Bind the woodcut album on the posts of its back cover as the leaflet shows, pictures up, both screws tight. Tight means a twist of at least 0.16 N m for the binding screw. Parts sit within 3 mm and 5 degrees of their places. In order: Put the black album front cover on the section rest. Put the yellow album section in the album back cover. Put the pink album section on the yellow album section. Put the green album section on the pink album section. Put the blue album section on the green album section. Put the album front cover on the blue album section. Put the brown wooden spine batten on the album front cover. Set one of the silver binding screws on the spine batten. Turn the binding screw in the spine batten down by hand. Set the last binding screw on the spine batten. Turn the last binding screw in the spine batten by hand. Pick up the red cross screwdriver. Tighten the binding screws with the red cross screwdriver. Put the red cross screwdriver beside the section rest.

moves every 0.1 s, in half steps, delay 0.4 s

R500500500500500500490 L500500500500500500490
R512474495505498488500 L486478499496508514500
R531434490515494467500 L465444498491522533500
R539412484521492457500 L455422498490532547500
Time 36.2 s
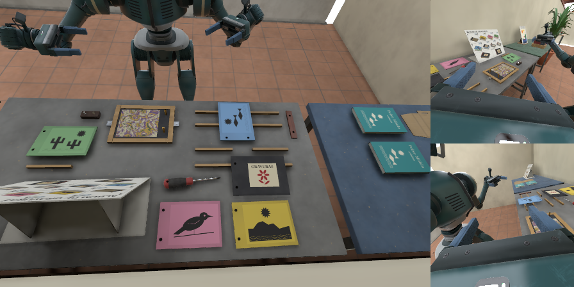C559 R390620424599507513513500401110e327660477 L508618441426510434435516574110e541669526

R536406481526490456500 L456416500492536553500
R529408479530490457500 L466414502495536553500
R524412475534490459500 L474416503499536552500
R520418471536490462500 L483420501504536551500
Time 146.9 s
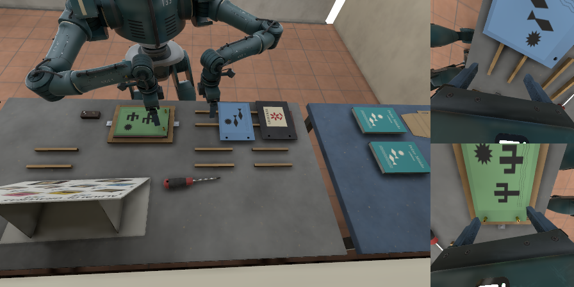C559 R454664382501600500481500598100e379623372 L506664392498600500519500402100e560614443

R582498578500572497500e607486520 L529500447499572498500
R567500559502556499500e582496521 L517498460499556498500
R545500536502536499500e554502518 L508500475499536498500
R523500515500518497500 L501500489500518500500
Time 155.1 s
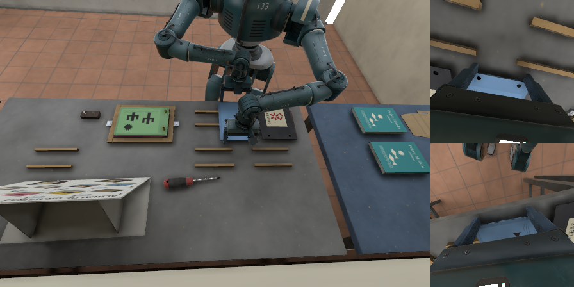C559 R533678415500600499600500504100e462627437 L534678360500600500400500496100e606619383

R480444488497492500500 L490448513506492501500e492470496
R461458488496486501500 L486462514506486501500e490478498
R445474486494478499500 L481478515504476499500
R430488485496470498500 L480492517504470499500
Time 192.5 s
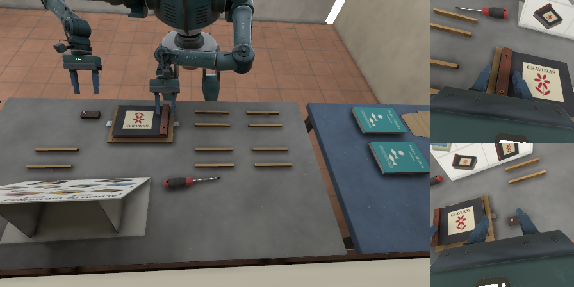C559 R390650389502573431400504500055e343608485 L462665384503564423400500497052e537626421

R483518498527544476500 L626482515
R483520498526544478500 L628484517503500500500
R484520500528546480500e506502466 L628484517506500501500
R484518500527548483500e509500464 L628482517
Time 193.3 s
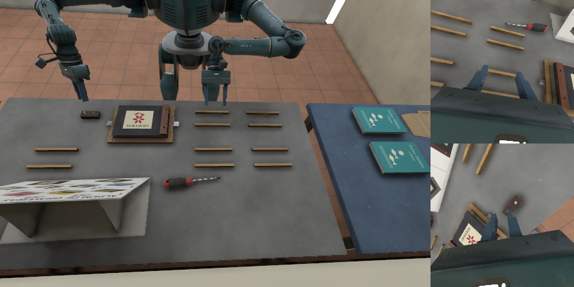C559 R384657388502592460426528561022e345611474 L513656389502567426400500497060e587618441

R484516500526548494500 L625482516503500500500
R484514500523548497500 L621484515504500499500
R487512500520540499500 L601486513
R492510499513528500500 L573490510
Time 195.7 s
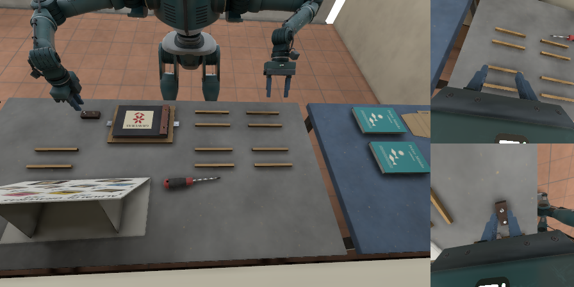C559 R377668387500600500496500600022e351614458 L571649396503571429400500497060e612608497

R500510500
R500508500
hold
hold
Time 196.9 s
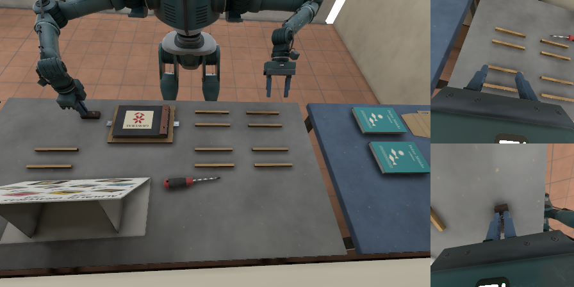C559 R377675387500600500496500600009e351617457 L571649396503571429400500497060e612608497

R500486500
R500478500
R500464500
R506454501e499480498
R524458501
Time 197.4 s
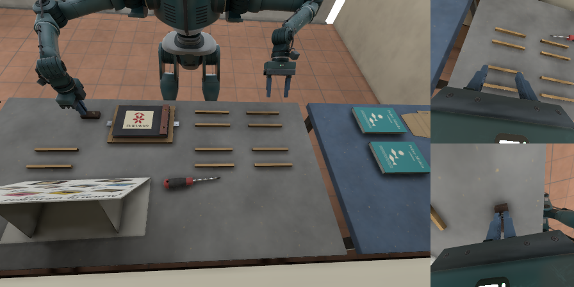C559 R377674387500600500496500600008e351617457 L571649396503571429400500497060e612608497

R544466503
R571480504 L499500498
R590492506
R600500508
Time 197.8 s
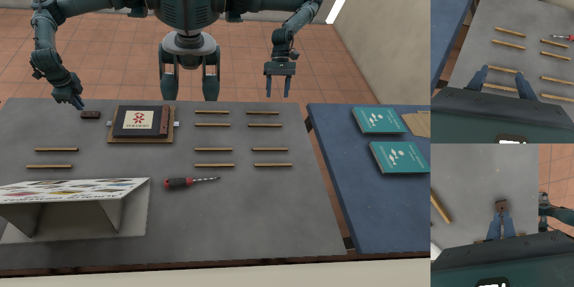C559 R378666387500600500496500600008e351614457 L571649396503571429400500496060e612608497

R600502508
R600500508
R600500508
R602500507e546498449
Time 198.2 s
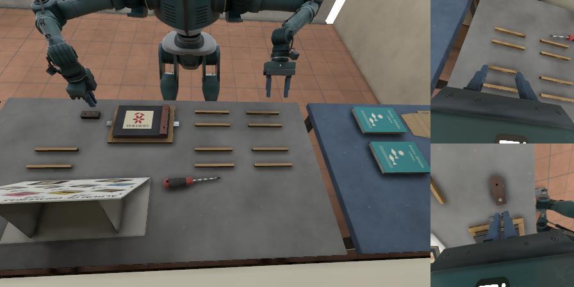C559 R394663388500600500496500600008e354614452 L571649395503571429400500496060e612608496

R600500505e547496451
R599500507e553502451
R600500508
R602498507
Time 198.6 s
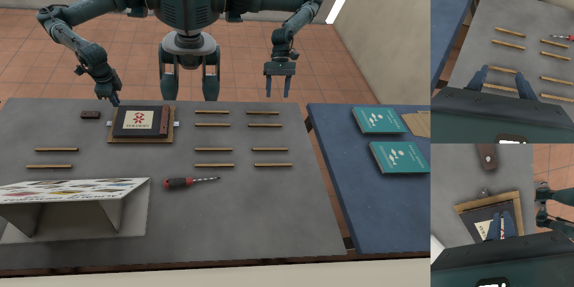C559 R416663389500600500496500600008e361616442 L571649395503571429400500496060e612608496

R599500507
R596502506 L500502500501498502500
R589500507
R568500507
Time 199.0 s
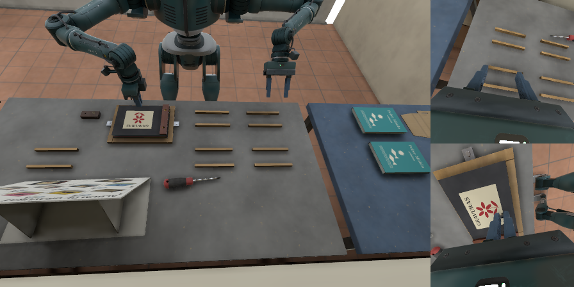C559 R438663390500600500496500600008e373616431 L571649395503571429400501496060e612609496

R544500503497500500500
R521500501
hold
hold
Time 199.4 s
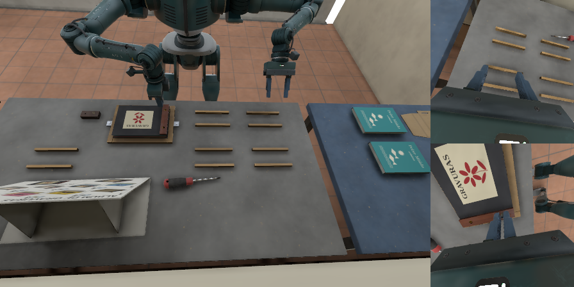C559 R458663392500600501496499600008e388617422 L571649395503571430400500495060e612609496

hold
R497502500
R493506498
R492510496502500499500
R489514496
R492514496
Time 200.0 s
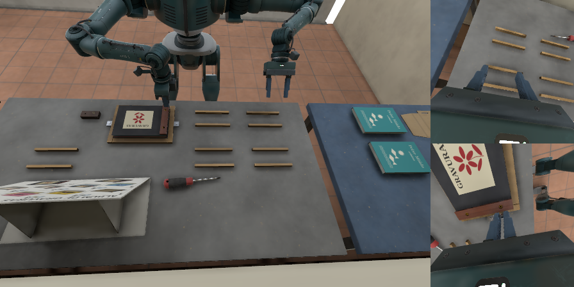C559 R462663392500600499496501600008e393617420 L570649395503571430400500496060e612609496

R496512498
R497508500
R498506501
hold
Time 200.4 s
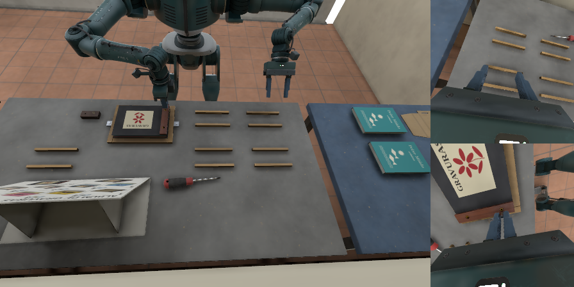C559 R460665391501600500497500600008e392618421 L571649395503571430400500496060e612609496

hold
hold
hold
hold
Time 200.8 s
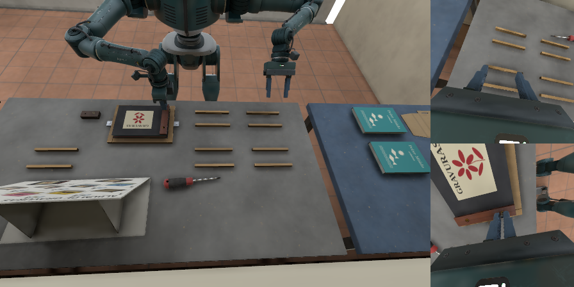C559 R459667391501600500496500600008e391619421 L571649395503571430400500496060e612609496

R502500499
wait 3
R501500502
R501504502
R501506502
R500508500
R500508500
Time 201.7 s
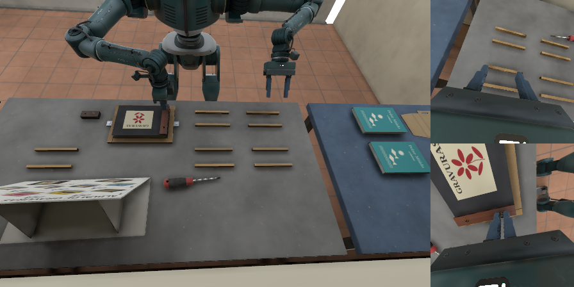C559 R460667391501600500496500600008e391619421 L571649395503571430400500496060e612609496

R500512500
hold
hold
R500504500
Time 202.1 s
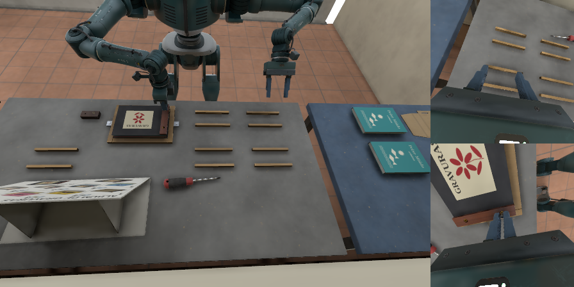C559 R460667391501600500496500600008e391619421 L571649395503571430400500496060e612609496

R500498500
R499496498
hold
R499504498
R502508499
hold
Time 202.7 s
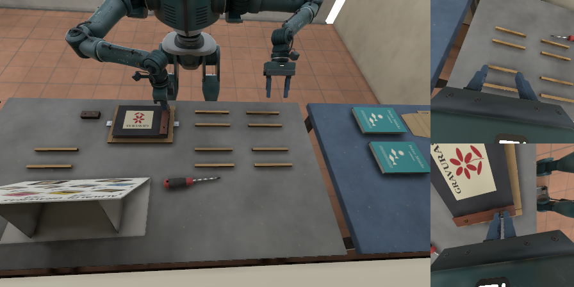C559 R460667391501600500496500600008e391619421 L571649395503571430400500496060e612609496

R500506500
hold
hold
R500500500
R500498500
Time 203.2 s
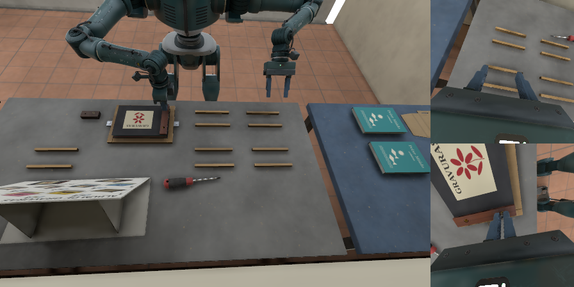C559 R460667391501600500496500600008e391620421 L571649395503571430400500496060e612609496

R500496500
R498498501
R498504501
R498508501
R500506500
hold
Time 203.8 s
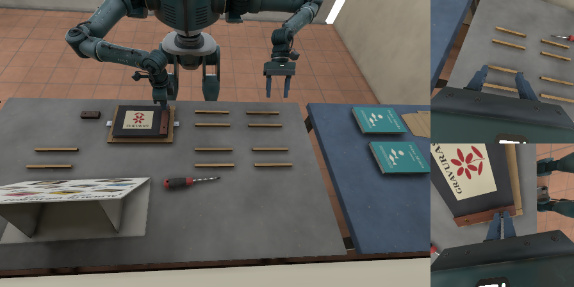C559 R460667391501600500496500600008e391619421 L571649395503571430400500496060e612609496

hold
R500502500501462502500e502490499
R500504500501426502500
R500504500500412500500
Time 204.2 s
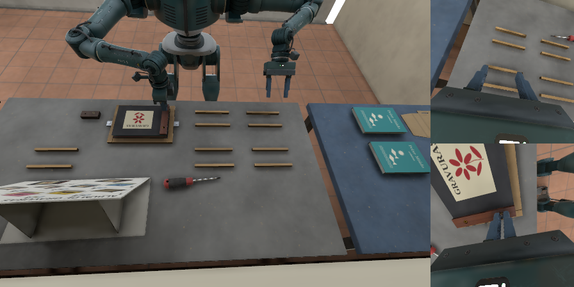C559 R460668391501600500496500600008e391620421 L571649395503571430400500496060e612609496

R498504501502412499500
R498504501502410499500
R500504500500424500500
R500502500500496500500
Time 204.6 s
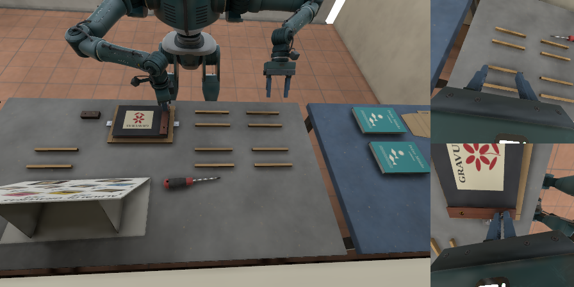C559 R460669391500600500462500593008e391619421 L571649395503571430400500496060e612608496

R500502500500572500500e500500500
R500502500500608500500
R500504500498616501500
R500504500498618501500
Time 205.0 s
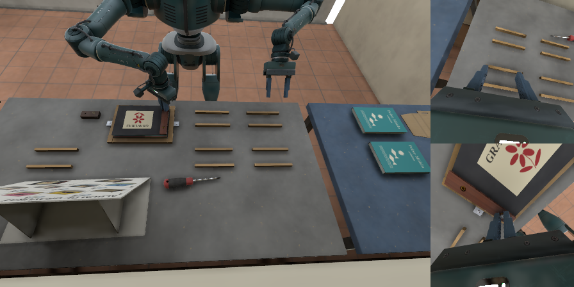C559 R459669391500600501419500559008e391619421 L571649395503571430400500496060e612608496

R502504499500616500500e503508500
R502504499500616500500
R502504499498616501500
R502504499497618500500
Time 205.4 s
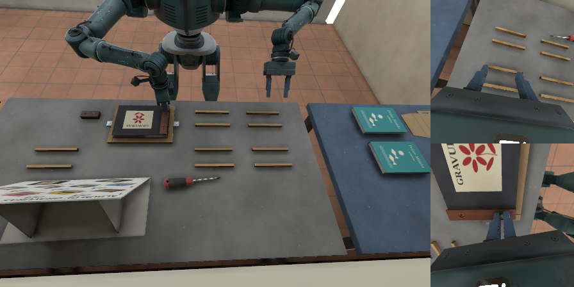C559 R459669391500600500485500599008e391619421 L571649395503571430400500496060e612608496

R502504499499616498500e497508503
R502504499499616498500
R502504499500616500500 L502500499
R502504499500618500500
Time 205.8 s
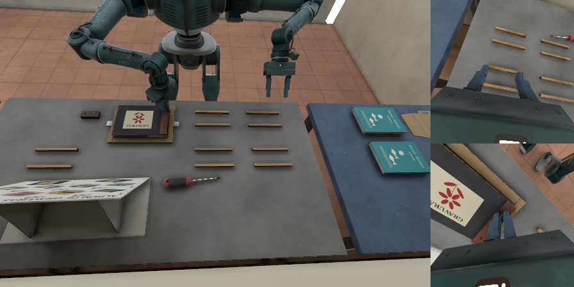C559 R459669391500600500565500576008e392621422 L570649395503571430400500496060e612608496

R502504499500616500500
R502504499497616500500e501508502
R502504499497618500500
R502504499500616500500
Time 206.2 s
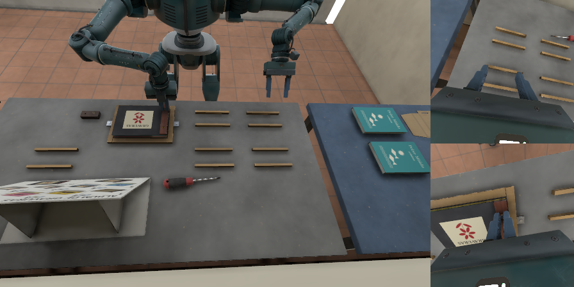C559 R459669391500600500600500499008e392623422 L571649395503571430400500496060e612608496

R502504499500616500500
R500504500499616498500e503514503
R500502500497610500500
R500502500500570500500
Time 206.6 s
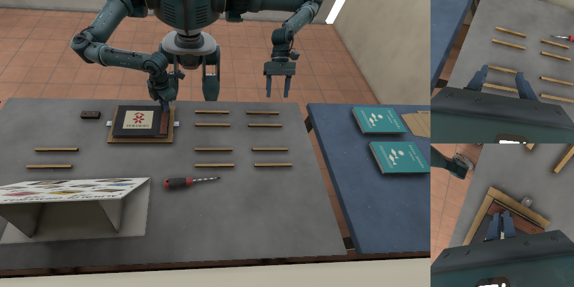C559 R459669391500600500564500423008e392626422 L571649395503571430400500496060e612608496

R500502500500526500500
hold
hold
R500502500500452500510
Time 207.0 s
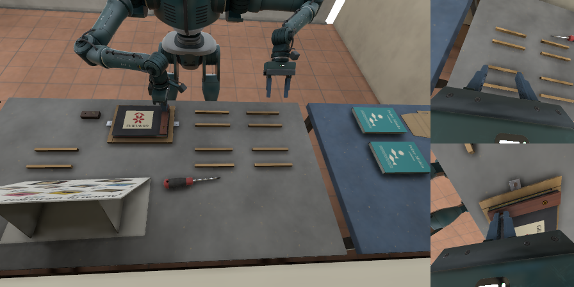C559 R459669391500600500489500401008e393629423 L571649395503571430400500496060e612608496

R500502500500406500508
R500502500500388500500
R500500500501386502500e495482497
R500500500503386500500
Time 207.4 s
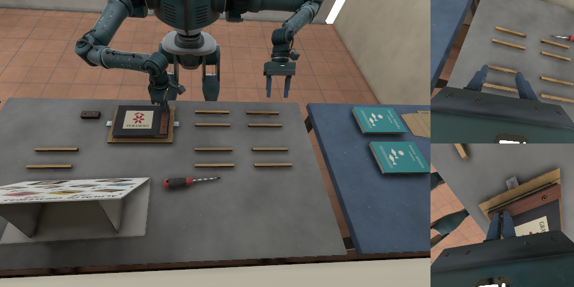C559 R459669391500600500488500401008e393629423 L571649395503571430400500496060e612608496

R500500497502388499500
R499500498500388500500
R500500500500388500500e496484498
R501500502502388499500
